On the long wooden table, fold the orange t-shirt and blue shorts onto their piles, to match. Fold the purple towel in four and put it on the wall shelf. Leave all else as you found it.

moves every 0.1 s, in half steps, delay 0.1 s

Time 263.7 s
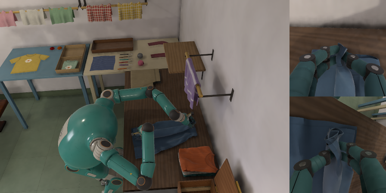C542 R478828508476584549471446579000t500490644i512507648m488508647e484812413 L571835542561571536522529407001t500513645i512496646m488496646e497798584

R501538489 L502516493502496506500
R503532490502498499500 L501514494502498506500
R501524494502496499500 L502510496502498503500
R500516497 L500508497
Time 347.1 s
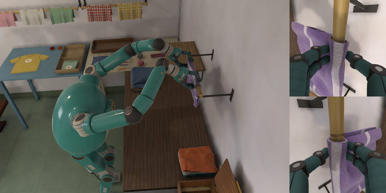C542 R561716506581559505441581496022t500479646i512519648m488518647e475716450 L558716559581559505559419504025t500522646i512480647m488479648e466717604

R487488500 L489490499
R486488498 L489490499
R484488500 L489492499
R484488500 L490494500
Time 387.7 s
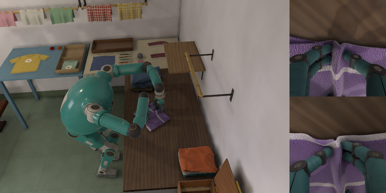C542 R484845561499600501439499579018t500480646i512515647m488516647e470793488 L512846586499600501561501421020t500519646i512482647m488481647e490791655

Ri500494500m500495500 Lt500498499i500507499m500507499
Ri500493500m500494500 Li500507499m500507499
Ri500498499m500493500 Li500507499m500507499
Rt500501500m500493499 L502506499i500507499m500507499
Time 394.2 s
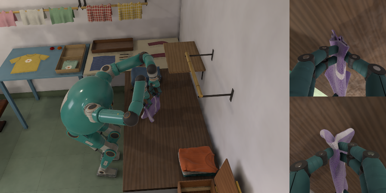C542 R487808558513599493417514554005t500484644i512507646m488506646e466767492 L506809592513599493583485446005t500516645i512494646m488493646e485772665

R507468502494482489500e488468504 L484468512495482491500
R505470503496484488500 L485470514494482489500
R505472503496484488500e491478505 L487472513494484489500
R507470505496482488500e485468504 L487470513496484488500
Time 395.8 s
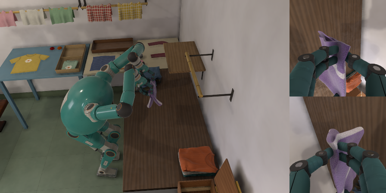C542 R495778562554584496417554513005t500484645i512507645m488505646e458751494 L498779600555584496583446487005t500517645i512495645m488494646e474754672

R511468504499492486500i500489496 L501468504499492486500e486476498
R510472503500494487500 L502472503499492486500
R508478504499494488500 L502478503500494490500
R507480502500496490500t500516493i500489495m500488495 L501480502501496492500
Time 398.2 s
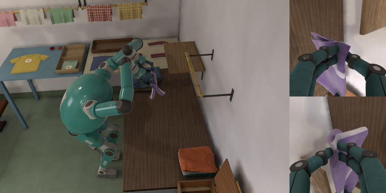C542 R498757563566575500425566507004t500484645i512506645m488505646e459744496 L498758601566575500575434493005t500517645i512495645m488494645e472742669

R500460500500500497500e500470503 L500460500e496466498
R498460501e500468503 L498462501e497466500
R498454501e498462504 L498454501e494460499
R498454501e494460502 L500454500e493456501
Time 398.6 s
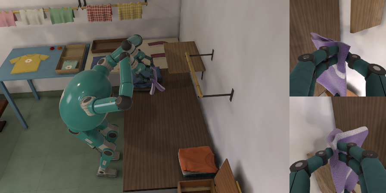C542 R497747563567574500426567507004t500484645i512506645m488505646e459737497 L498748602567574500574433493005t500517645i512495645m488494645e471734668

R497454500e491458502 L499454498e488456501
R499458498e492462503 L497456500e490460500
R500458500e491464502 L498458501e488460501
R500462500e490464500 L500462500e488462504
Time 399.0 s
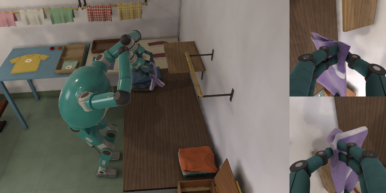C542 R497738563567574500426567507004t500484645i512506645m488505646e457728498 L498738601567575500574434493005t500517645i512495645m488494645e469724668

R500464500e488466501 L500464500e487462503
R503468500e488470501 L502468499e487466503
R506480501e491478502 L504480499e490474503
R506494501500500503500e493488498 L507494499500500503500e492484506
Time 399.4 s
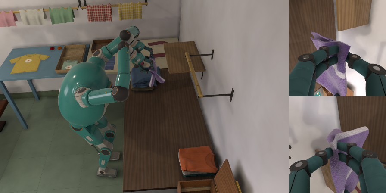C542 R497731563567574500426567507004t500484645i512506645m488505646e455723498 L498732601567575500574434493005t500517645i512495645m488494645e467719669

R506504501e496498498 L507504499e499494506
R504510499e503506500 L506510501
Re502502503
hold
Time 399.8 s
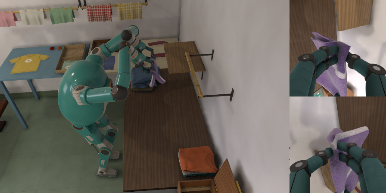C542 R499732563566575500425565507004t500484645i512506645m488505646e455722498 L499733601565576500575435492005t500517645i512495645m488494645e466717669

hold
hold
hold
B500503501
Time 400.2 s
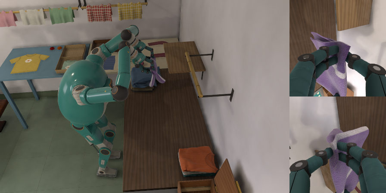C542 R498732563566575500425566507004t500484645i512506645m488505646e455722498 L499733601566575500575435493005t500517645i512495645m488494645e466717669

B500508503
B500514506
B500520508
B500525510
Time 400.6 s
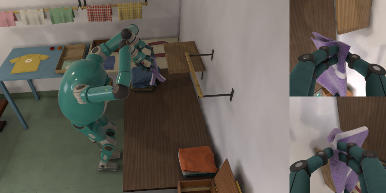C542 R499732568566575501425566506004t500484645i512506645m488505646e456722502 L499733607566575501575435493005t500517645i512495645m488494645e465717673

B499528511
B499531513
B500534514
B500536514
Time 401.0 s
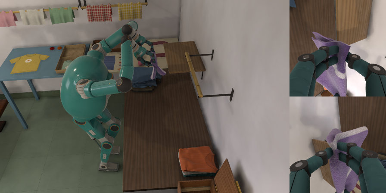C542 R500732588566575503425566503004t500484645i512506645m488505646e461722521 L499732626566575504575434496005t500517645i512495645m488494645e462717693

B500536514
B499536515
B499535515
B499533513
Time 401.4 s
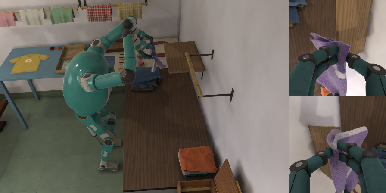C542 R501732609566575506425566500004t500484645i512506645m488505646e464722540 L498733648565575507576435500005t500517645i512495645m488494645e458717712

B500530512
B500526510
B500521509
B500516507
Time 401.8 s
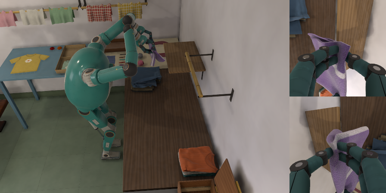C542 R501732625565575508425566497004t500484645i512506645m488505646e466722555 L497733663565575509576435502005t500517645i512495645m488494645e455717726

B500511505
B500506502
hold
hold
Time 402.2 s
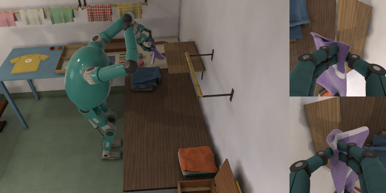C542 R501732629565575509425566497004t500484645i512506645m488505646e467722558 L496733667565575509575434503005t500517645i512495645m488494645e454717730

hold
hold
hold
hold
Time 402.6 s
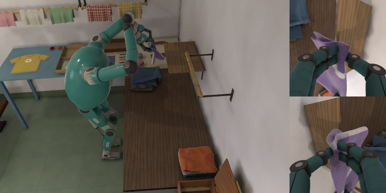C542 R501732629565575509425566497004t500484645i512506645m488505646e467722558 L496733667565575509575434503005t500517645i512495645m488494645e454717730

hold
hold
hold
hold
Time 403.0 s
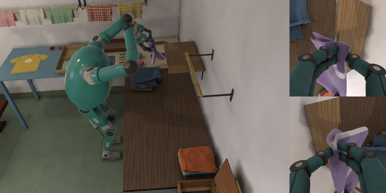C542 R501732629565575509425566497004t500484645i512506645m488505646e467722558 L497733667565575509575434503005t500517645i512495645m488494645e454717730

hold
hold
hold
L500500500
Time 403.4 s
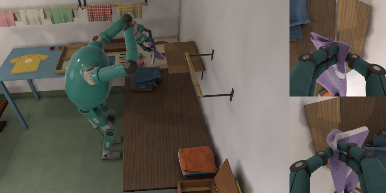C542 R501732629565575509425566497004t500484645i512506645m488505646e467722558 L497733667565575509575434503005t500517645i512495645m488494645e454717730

hold
hold
hold
hold
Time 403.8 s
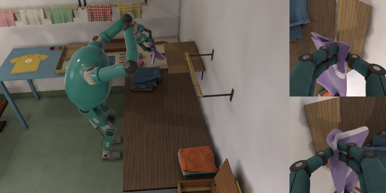C542 R501732629565575509425566497004t500484645i512506645m488505646e467722558 L497733667565575509575434503005t500517645i512495645m488494645e454717730

R503498500 L503498500
R507496502e493488498 L507496502e492488506
R511494504500500497500e490484497 L511494504500500497500e491484507
R515490506501500494500e492484499 L513490507501500494500e486486508
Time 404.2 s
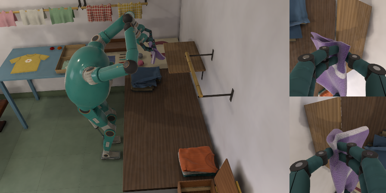C542 R503731629566575509425566497004t500484645i512506645m488505646e466720558 L498732667566575509575434503005t500517645i512495645m488494645e453715730

R523490510501500494500e490480500 L522488508501500494500e485484510
R529486511501500494500e490478503 L530486512501500494500e482480509
R534482511501500494500e496488511 L535484513501500494500e480480510
R538482513501500492500e501494514 L538482513499500493500e482480506
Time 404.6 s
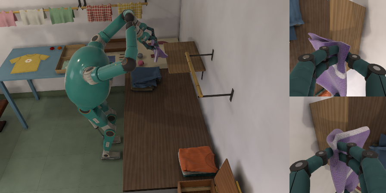C542 R509728632569572509428569498004t500484645i512506645m488505646e464716559 L504729670568572510572431502005t500517645i512495645m488494645e449711732

R542486515501498492500 L541484514499500493500e490488503
R544490514499498493500 L543488512501500492500e500500500
R543492512499500493500 L544492511501500492500
R541496511502500493500 L546498510499500493500
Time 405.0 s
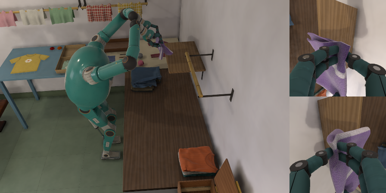C542 R517725634572569509431572497004t500484645i512506645m488505646e465716562 L512726672572569510569428502005t500517645i512495645m488494645e448710733

R543500510502500493500 L546500510501500494500
R545500508501500494500 L545500508501500494500
R546500510501500494500 L545500508501500494500
R547500511501500494500 L546500510501500494500
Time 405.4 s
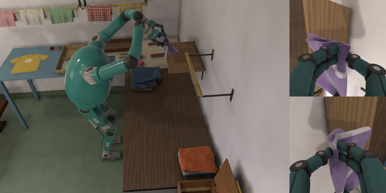C542 R528725636575566510434575498004t500484645i512506645m488505646e467718566 L523726675574566511566425501005t500517645i512495645m488494645e451713732

R546502510501500494500 L547500509499500493500
R546500510501500494500 L546500507
R546500507501500494500 L546502507499500496500e517516489
R546500507501500494500 L547500509501500494500
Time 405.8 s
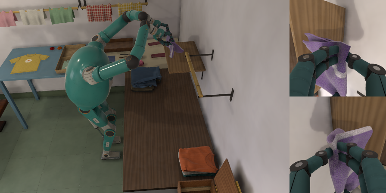C542 R538725638577563510437577498004t500484645i512506645m488505646e469720570 L534726676577563511564423501005t500517645i512495645m488495645e453715730

R547500509501500494500 L548502506501500494500
R546496507 L548496506
R545500506499500496500 L545502506499500496500
R546502504 L546502504
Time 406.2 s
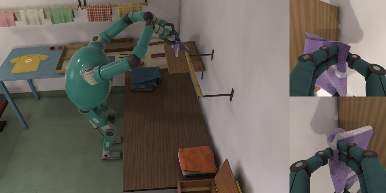C542 R548725640578561510439579499004t500484645i512505645m488505646e471722575 L544726678578561511561421501005t500517645i512495645m488495645e456718726

R548502506502500496500 L548502506500500497500
R546502504 L547502501500500497500
R545504503500500497500 L545504503
R544506504 L545506503500500497500
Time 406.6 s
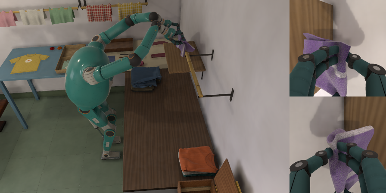C542 R559726640579560511440580499004t500484645i512505645m488505646e472723581 L554727679579560511561420501005t500517645i512495645m488495645e459719720

R541508504500500497500 L541508504
R535508503500500497500 L534508501500500497500
R527506502 L527506502
R521504501 L521506501
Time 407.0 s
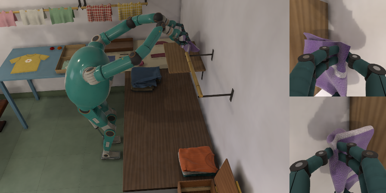C542 R566727641580559511441580499004t500484645i512505645m488505646e472724586 L562728679580559511560420501005t500517645i512495645m488495645e461721716

R514504502 L514504502
R508502501 L510502500
R503500500500500497500 L504500499500500497500
hold
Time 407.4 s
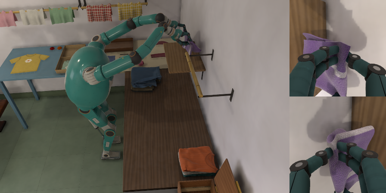C542 R569728641580558511441581499004t500484645i512505645m488505646e473725589 L565729679580559511559419500005t500517645i512495645m488495645e462722714

R500500500
hold
hold
hold
